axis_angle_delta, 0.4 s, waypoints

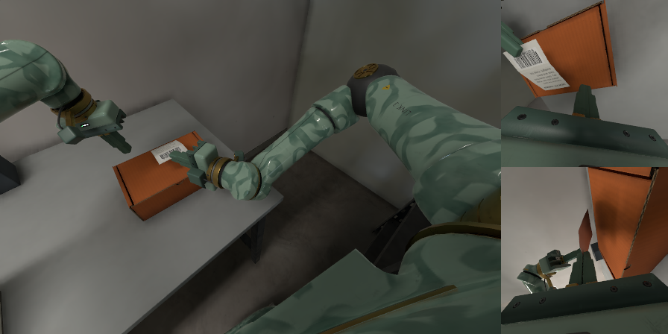R 545 -37 141, 83 55 -13, -14 -1 -99, 0. L 632 68 148, 2 -21 -98, 37 91 -19, 0. Base. Camera 170 -38 501, 55 -31 -77, -49 -87 0

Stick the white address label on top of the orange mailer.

right position: 0.0 0.0 -2.7; rotation: -0.30 0.95 0.08 0.7
left position: 0.5 -4.9 -0.6; rotation: 0.00 0.07 -1.00 0.5
base: 0.0 0.0 0.0
